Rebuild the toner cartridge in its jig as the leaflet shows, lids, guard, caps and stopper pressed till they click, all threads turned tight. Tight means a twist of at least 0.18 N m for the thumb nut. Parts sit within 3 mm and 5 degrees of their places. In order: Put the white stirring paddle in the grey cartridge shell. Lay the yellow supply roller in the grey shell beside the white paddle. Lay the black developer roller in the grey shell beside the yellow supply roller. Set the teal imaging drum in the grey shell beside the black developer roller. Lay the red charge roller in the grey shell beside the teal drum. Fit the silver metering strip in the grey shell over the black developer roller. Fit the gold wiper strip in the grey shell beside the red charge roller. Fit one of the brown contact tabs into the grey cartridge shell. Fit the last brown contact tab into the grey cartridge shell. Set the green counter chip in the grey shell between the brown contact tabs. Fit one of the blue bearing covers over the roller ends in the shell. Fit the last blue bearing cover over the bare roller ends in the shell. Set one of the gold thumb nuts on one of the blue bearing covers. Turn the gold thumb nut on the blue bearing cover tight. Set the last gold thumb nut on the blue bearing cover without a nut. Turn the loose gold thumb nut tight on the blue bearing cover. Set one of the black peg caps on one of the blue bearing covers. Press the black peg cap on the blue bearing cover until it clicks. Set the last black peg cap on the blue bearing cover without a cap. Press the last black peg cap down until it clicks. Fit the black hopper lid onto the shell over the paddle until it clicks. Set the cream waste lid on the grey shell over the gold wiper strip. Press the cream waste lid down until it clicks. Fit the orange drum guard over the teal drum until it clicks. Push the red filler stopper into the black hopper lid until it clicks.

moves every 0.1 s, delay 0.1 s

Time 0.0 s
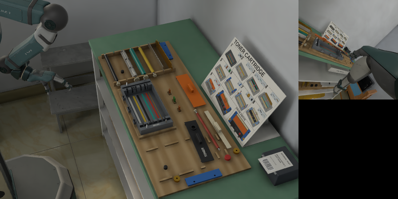C545 R405804566546588495587453482096t515488623i521606624m504606625e418707560

hold
B504500500
B515500500
B529500500
B542500500
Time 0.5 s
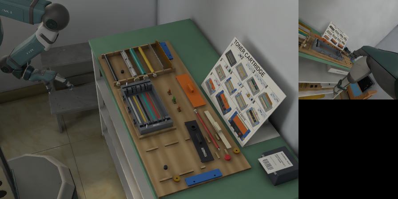C545 R408803567547588495586453482096t515488623i521606624m504606625e420708561

B551500500
B558500500
B560500500
B559500500
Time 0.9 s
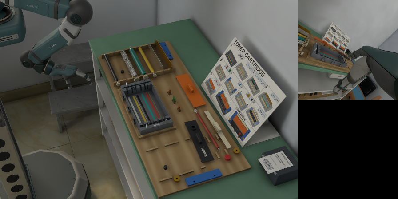C545 R430804577547588495587453482096t515488623i521606624m504606625e439708569

B554500500
B545500500
B533500500
B519500500
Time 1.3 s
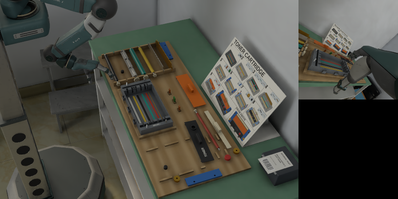C545 R450804585546589495587454482096t515488623i521606624m504606625e460707578

B506500499
B499500494
B499500488
B500500481
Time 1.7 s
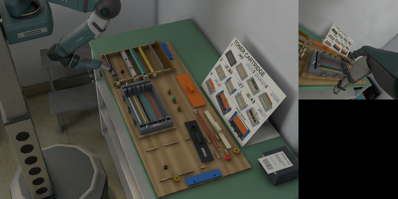C545 R452804586546588495587454481096t515488623i521606624m504606625e465707579

B500500474
B500500467
B500500461
B500500455
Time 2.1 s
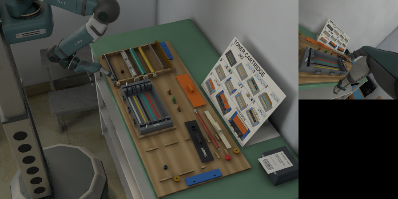C545 R452804578546588491585454474096t515488623i521606624m504606625e464708572

B500500450
R500500499 B500500444
B500500439
B500500435
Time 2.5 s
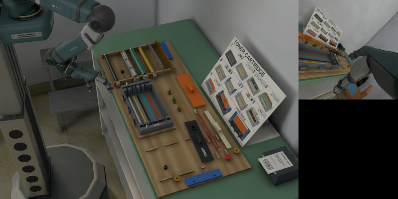C545 R449804565544588484579454461096t515488623i521606624m504606625e460707558

B500500431
R500500500500500500500 B500500427
B500500423
B500500421
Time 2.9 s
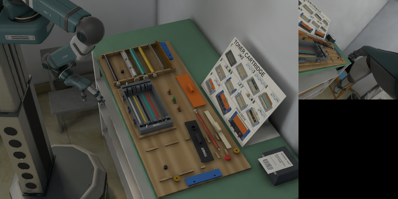C545 R443804548539588475569454445096t515488623i521606624m504606625e452707540

B500500418
B500500417
B500500415
B500500414
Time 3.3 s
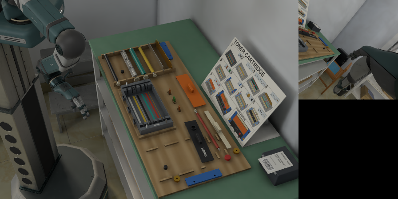C545 R433804533533588467556454431096t515488623i521606624m504606625e438708521

B500500414
B500500415
B500500416
B500500417
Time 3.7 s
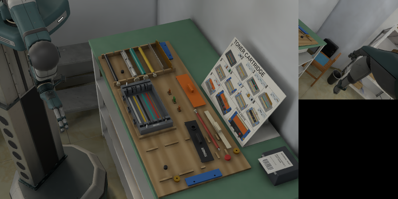C545 R414804517522588459534454418096t515488623i521606624m504606625e419708505

B500500420
B500500422
B500500425
B500500429
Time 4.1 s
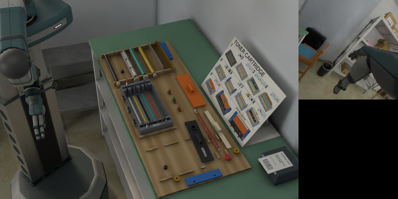C545 R396804508512588455514454412096t515488623i521606624m504606625e397708495

B500500433
B500500437
B500500442
B500500448
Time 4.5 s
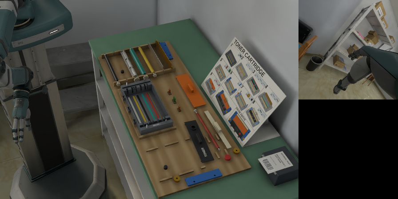C545 R382804504504588453498454411096t515488623i521606624m504606625e378708491

B500500453
B500500459
B500500465
B500500472
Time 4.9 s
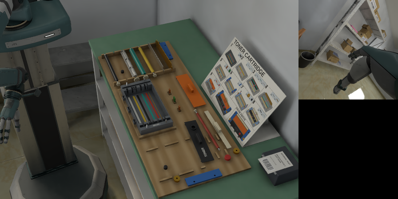C545 R369804503497588453485454413096t515488623i521606624m504606625e364708491

R501500500 B500500478
B500500485
B500500492
B497500498
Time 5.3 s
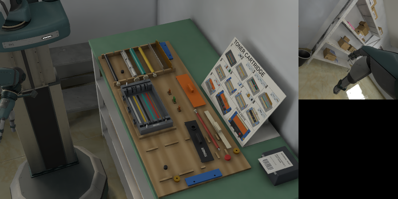C545 R364804503494588454479454414096t515488623i521606624m504606625e357708491

B486500500
B471500500
B457500500
B448500500
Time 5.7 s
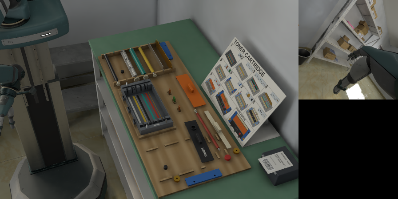C545 R360804511493589454479454414096t515488623i521606624m504606625e354708497

B445500499
B449500499
B458500499
B472500500
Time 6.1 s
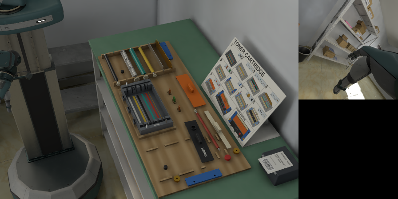C545 R352803532493588454479453414096t515488623i521606624m504606625e346708518

B487500500
hold
hold
hold
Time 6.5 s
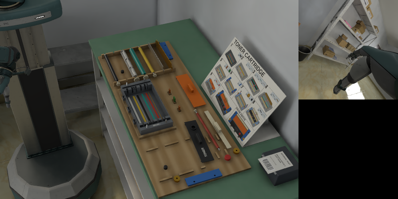C545 R350804537493588454479454414096t515488623i521606624m504606625e343708525

hold
hold
hold
Ri501500500m501500500
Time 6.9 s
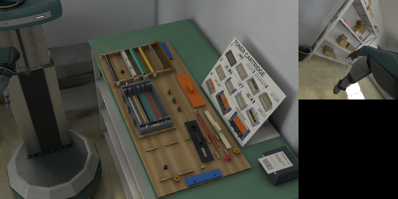C545 R350804537493588454479453414096t515488623i521606624m504606625e343708525

Ri502500500m502500500
Ri502500500
hold
hold
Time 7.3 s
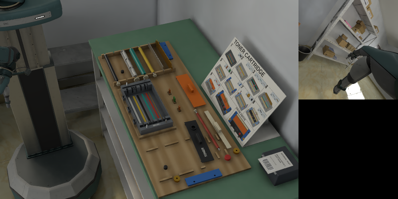C545 R350804537493588454479453414096t515488623i523605624m506606625e343708525

hold
hold
R513500497501495500500t500505501i500493501m500494500
R526501494503489499500t500511501i500485501m500488500
R536502493504485500500t500514501i501486501m500488500
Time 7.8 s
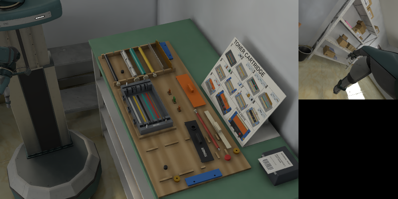C545 R352804536495589454481454413096t515489623i523603625m506605625e346707524

R541501492505483500500t500513500i501489500m500488500
R544501491505482500500t500512500i500489500m500488500
R546501491505482500500t500512500i500489500m500488500
R548502492506482501500t500513500i500489500m501488500
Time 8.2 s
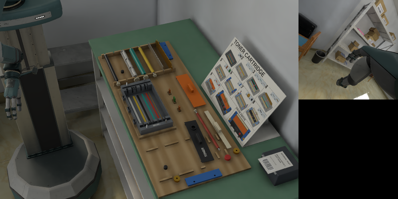C545 R369804533505592460503460408066t515506624i524586626m506588625e365700522

R550502494506483501500t500511500i500488500m501488500
R551501498506483501500t500510500i500487500m500488500
R551501504505482502500t500509500i500488500m500488500
R550501510505482502500t500510500i500493500m500489500
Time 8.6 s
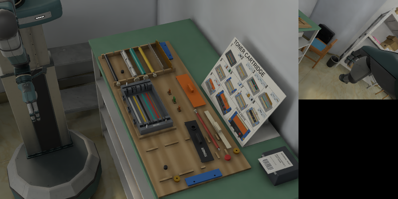C545 R390806531512595470527468409037t515520625i524570626m507573625e387690526

R551501514505483502500t500509500i500496500m500494500
R551501517505483502500t500504500m500497500
R551502520505483503500t500501499i500498499m500498499
R550502521504483503500t500501500i500499500m500499500
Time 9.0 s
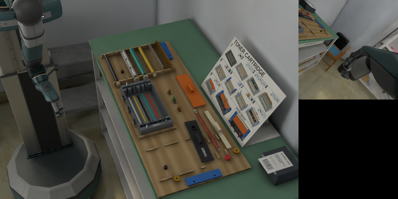C545 R411806536515597481551476418018t515530625i524563626m507563626e406682536

R550501522504483503500
R548501526504484503500
R546501530504484503500
R542501535503484504500
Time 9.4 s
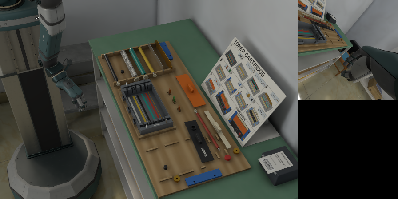C545 R432807546513599490571483432016t515531625i524562626m507562625e421676551

R538501539503484504500
R535501542503485504500
R534502544503485504500
R533502545502485504500
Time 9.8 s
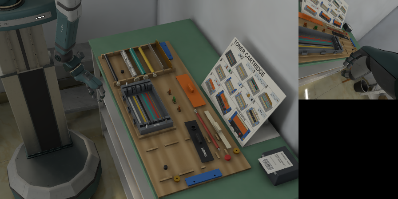C545 R447808560509599496584490447016t515531625i524562626m507562626e432672567

R532501545502485504500
R531501546502485504500
R530501547501486504500
R526501548501486504500
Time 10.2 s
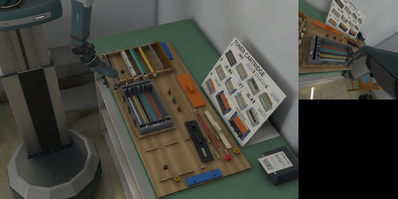C545 R462809581502600500595498470016t515531625i524562626m507562626e438669584

R522501551501486504500
R516501553501486504500
R511501554501486504500
R507502555501487504500
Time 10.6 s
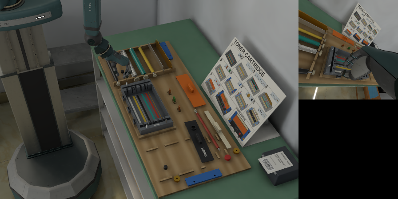C545 R471810602496600501599504491016t515531625i524562626m507562626e441668600

R504502556500487504500
R503501556500486504500
R503501556500487504500
R503501556500487504500
